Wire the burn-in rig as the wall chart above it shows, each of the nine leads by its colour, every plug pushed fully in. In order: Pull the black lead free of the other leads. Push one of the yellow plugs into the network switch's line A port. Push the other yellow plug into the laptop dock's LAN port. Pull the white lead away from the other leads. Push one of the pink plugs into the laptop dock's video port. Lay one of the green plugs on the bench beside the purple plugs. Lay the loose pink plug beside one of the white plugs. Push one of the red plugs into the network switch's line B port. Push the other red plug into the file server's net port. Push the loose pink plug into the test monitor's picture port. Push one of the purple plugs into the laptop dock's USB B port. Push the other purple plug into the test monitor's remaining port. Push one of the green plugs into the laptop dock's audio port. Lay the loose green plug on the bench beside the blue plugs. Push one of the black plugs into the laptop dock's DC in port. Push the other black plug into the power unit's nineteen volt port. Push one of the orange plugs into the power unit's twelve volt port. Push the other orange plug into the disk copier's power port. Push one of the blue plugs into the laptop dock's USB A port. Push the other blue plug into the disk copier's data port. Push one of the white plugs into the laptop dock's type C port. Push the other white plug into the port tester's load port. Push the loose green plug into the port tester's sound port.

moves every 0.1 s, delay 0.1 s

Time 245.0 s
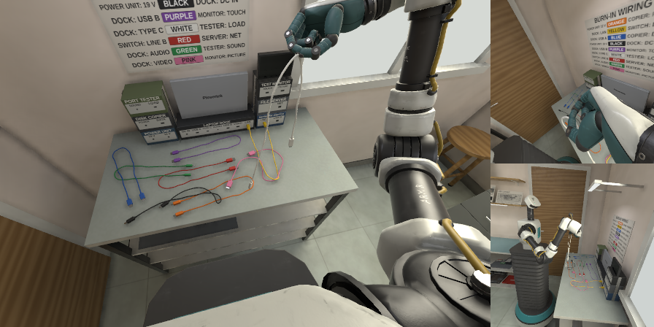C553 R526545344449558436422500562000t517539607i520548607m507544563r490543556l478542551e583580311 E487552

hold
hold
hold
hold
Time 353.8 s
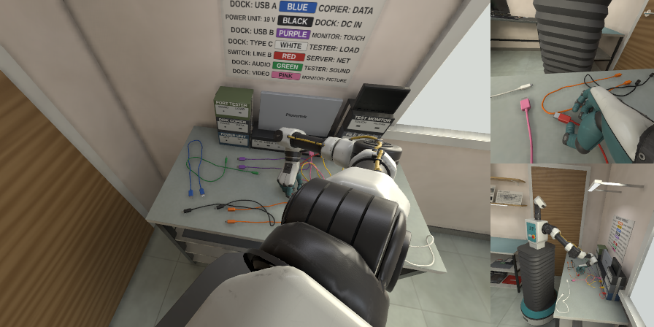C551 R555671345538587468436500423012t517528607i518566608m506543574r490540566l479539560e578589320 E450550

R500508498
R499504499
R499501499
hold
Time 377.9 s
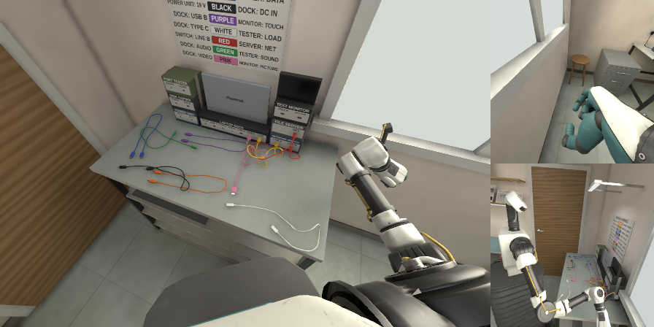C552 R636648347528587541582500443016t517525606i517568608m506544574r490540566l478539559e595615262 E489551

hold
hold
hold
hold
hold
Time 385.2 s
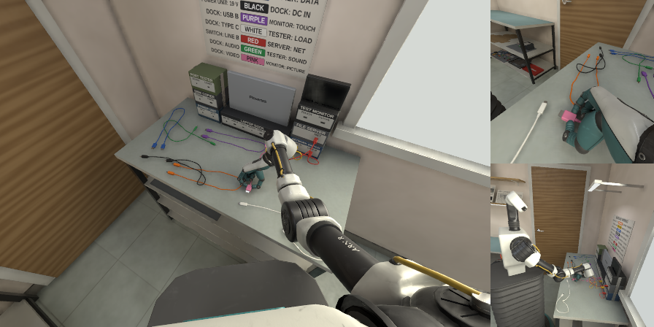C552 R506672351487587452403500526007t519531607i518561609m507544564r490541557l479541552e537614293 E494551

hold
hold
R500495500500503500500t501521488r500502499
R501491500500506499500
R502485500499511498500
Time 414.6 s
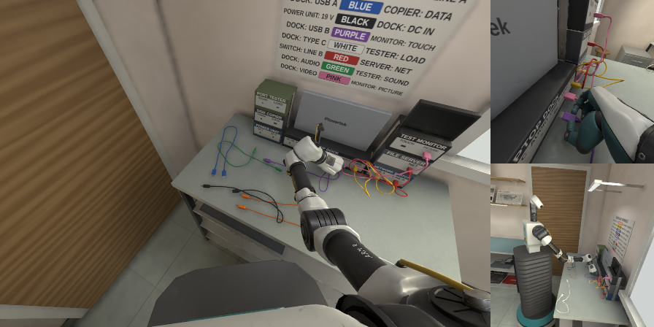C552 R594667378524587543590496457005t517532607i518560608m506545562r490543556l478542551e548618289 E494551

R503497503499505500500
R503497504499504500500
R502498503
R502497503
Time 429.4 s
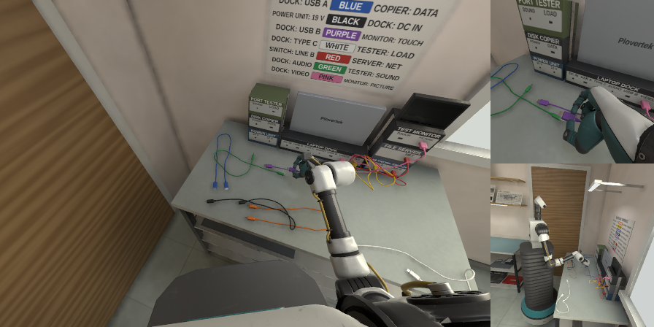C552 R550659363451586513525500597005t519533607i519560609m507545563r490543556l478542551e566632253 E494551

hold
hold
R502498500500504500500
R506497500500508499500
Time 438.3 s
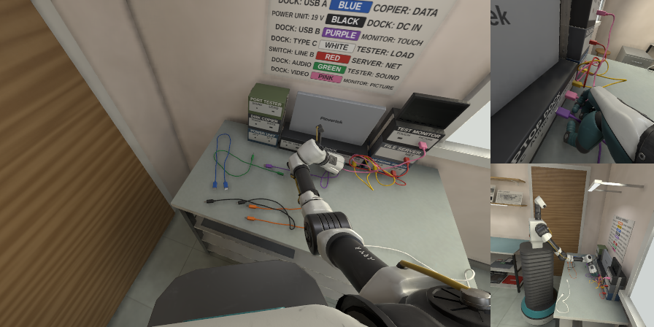C552 R595669381517588545596495472005t517532606i518562608m507543572r490540564l479539558e551619287 E494551

Ri500495500
Rt500501500i500495500
R499498499t500502500i501495500
Rt500503500i501495499
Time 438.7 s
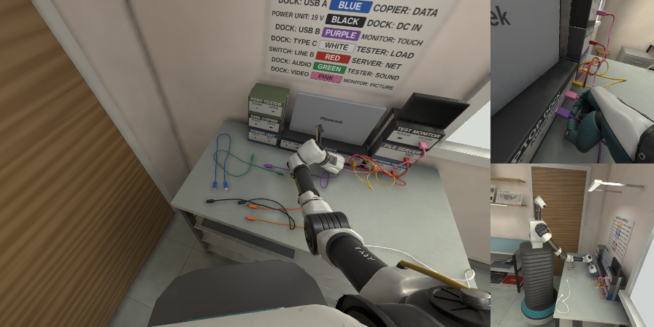C552 R595669381517588545596495472000t517535606i519556608m507543574r490540566l479539560e551619287 E494551

Rt500503500
Rt500502499i500496498
Rt501510494i502489493m500500497r500500497l500501498
Rt502515491i503485490l501500497
Rt501510494i502489493m500500497r500500497l501501497
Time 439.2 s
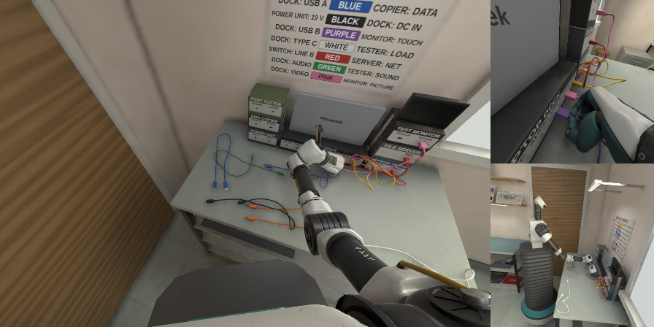C552 R595669381517588545596495472000t517538606i519553608m507543573r490540565l478539559e550619287 E494551

Rm500500497r500500497l501501497
Rt502512494i502488492m500500497r500500497
Rt502514492i502486490m500500497r500500497l500500498
Rt502516491i502484489m500500497r500500497l500500498
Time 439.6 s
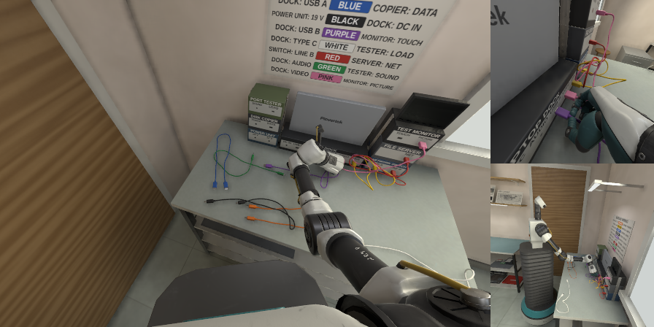C552 R595669381517588545596496472000t517538605i520552608m507543569r490540561l479540555e550619287 E494551

Rt502514492i503486490m500500497l500500498
Rt503516490i504483488m500500497r500501497l500501498
Rt503518488i504482486m500500497l500501498
R500497500t503519488i504481486m500501498
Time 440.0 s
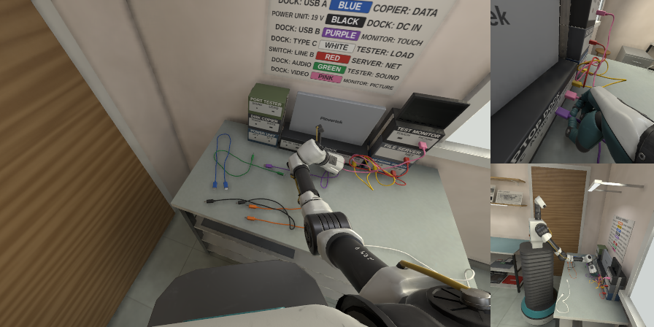C552 R595669381517588545596496472000t517539605i519552607m507543565r490541558l478541552e550619287 E494551

R501497502r500501499l500501499
R501497504m500501499
R502496506
R502496507i504481486r500501499
R503496508
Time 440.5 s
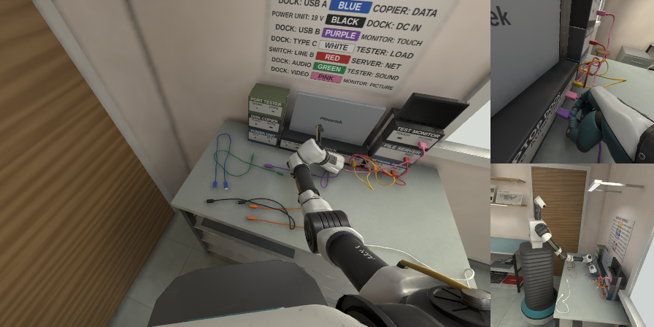C552 R595669382517588545596495472000t517539605i519552607m507545563r490542556l478542551e551618289 E494551

R502496509
R502495510
hold
hold
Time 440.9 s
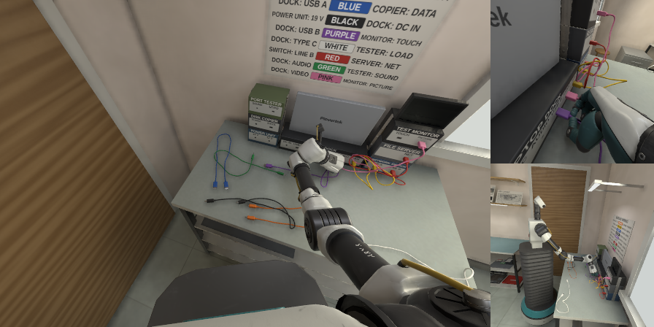C551 R596669383517588545596495472000t516539605i519552607m507545563r490543556l478542551e551618291 E494551

R500497504
R498498499500500500500t504513492i503488491m500500502r500499502l500499501
R497498498t502502499i500500497m500499504r500498506l501498505
R496498499t502493503i499510500m500499509
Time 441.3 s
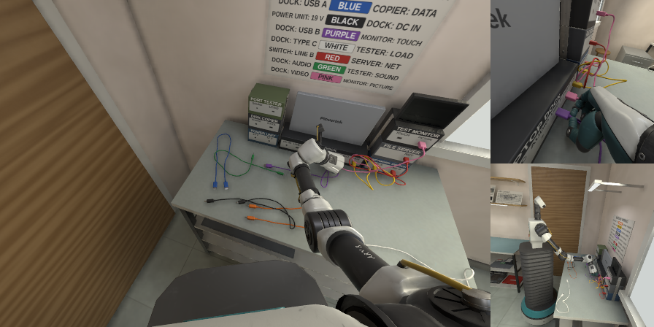C552 R595669382517587545596496472000t516539605i519552607m507545563r490542556l478542551e551619289 E494551

R497497498t501492502i499510501m500499506l501499506
R498495497t501492502i499509501r500500502l500499504
R499492496t499497500i499504501m499500504r500500502
R499488496i499500500r500500502
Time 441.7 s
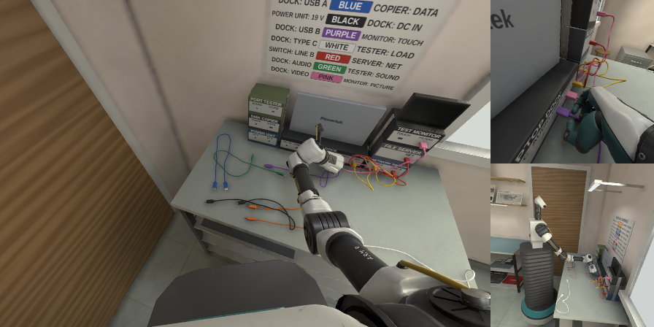C552 R594668381517588545596496472007t518531607i518563608m507543571r490541562l479539558e550619287 E494551

R498483495i500499500r500500502
R496480492500499500500t500496500i500503500r500500502
R492480486500494500500r500500502
R486481482499487500500
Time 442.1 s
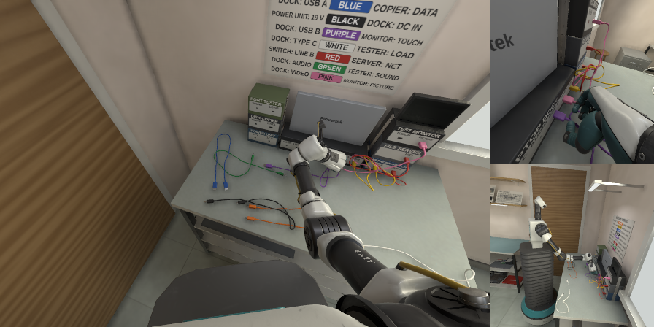C552 R594662379517588545596496472009t517530607i518564608m506543574r490540565l478539559e551621284 E494551

R478483479499480500500
R471485481499474501500
R466489487499471502500
R463491496499469502500
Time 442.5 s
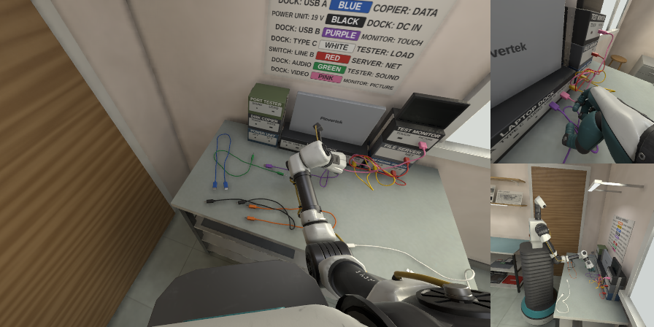C552 R584656371504589546600496499013t517527607i518567608m506543574r490540566l478539559e551629270 E494551

R462495503499468502500
R461498507499468502500
R461500510500469502500
R461501511501468502500
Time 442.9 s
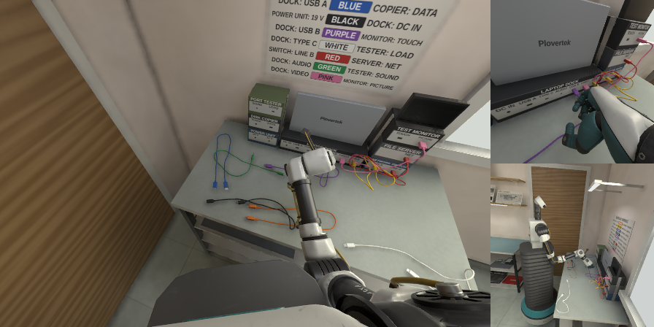C552 R568654372481589541590499544013t517527607i518567608m506543574r490540566l478539559e549632263 E494551

R461503512501468502500
R462506513501468502500
R462512513501469502500
R463516513501470502500
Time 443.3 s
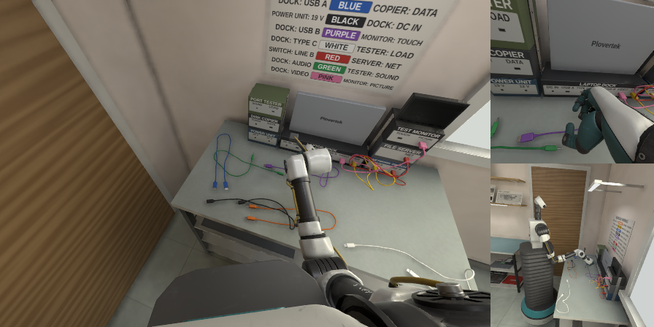C552 R551656376462588528561501579013t517527607i518567608m506543574r490540566l478539559e548631264 E494551

R469520510501474501500
R476520507501480501500
R483518504501486501500
R489513502501490501500
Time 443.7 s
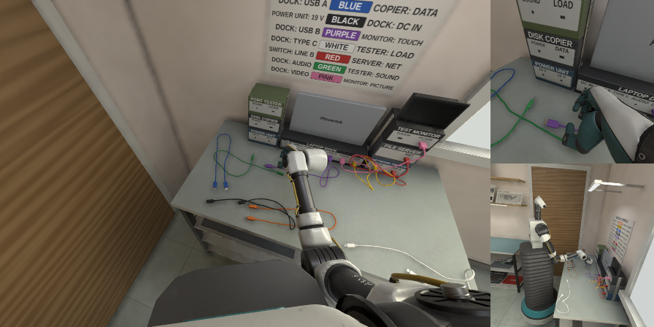C552 R537664380453587513527500596013t517527607i518567608m506543574r490540566l478539559e548629270 E494551

R495506500
R498501500
R499499499500500500500
hold
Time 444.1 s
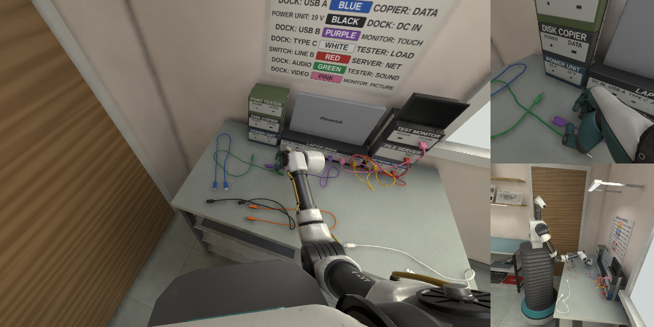C552 R534668381451587510518500598013t517527607i518567608m506543574r490540566l478539559e548628272 E494551

R498499499
R490505500
R483510501499500500500
R485512501
R492510500
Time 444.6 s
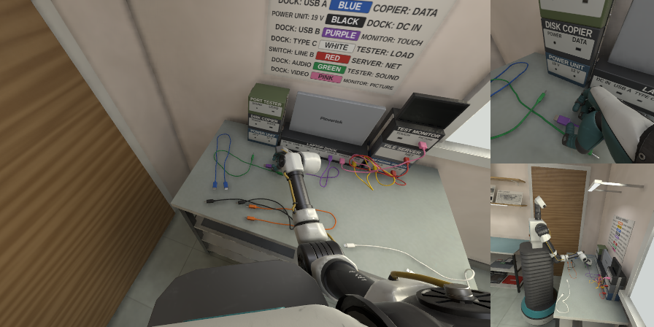C552 R531671381451587509518500598013t517527607i518567608m506543574r490540566l478539559e545628273 E494551

R498508499
R499504499
R500502499
hold
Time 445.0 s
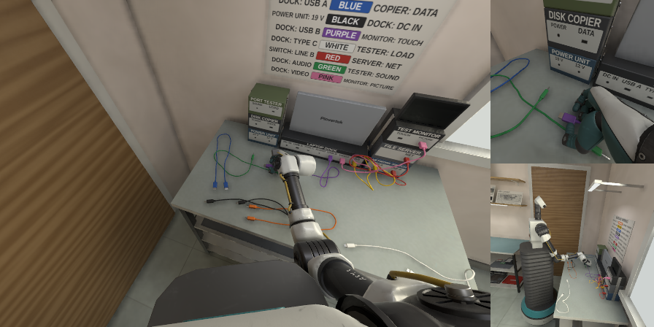C552 R529675381451587508518501598013t517527607i518567608m506543574r490540566l478539559e544628273 E494551

hold
Rt500505500i500495500
hold
Ri500494500
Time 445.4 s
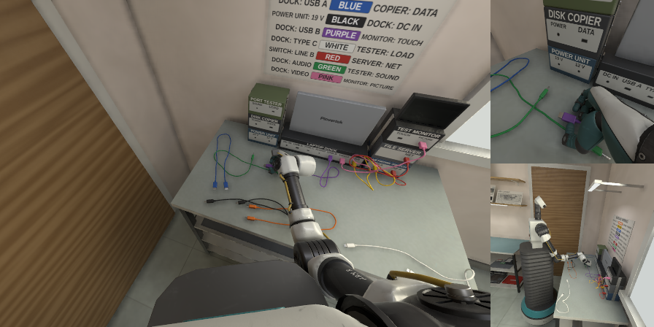C552 R529675381451587509518501598013t517527607i518567608m506543574r490540566l478539559e544628273 E494551

Ri501494500
Rt500502499i501494499
Rt500498499i500498499
Rt501508496i502491495m500500498r500500499l500500499
